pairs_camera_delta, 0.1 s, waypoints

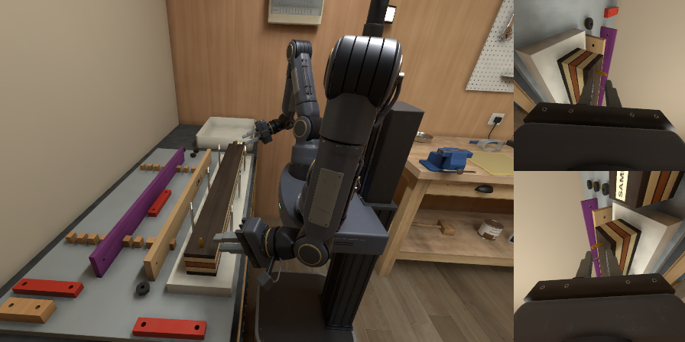R -53 -153 1198, -90 42 -7, 36 83 42, 25. L -84 171 582, -87 13 47, -35 -83 -42, 21. Base. Camera 590, 4 -88 -47

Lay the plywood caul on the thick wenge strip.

R: position x=-11 y=-44 z=+2 rotation rx=+1.0 ry=+0.8 rz=-10.0 grip=+2 | L: position x=-15 y=-23 z=-35 rotation rx=-1.5 ry=+7.8 rz=-6.3 grip=+6 | base forward=+0 left=+0 turn_left=+0.0
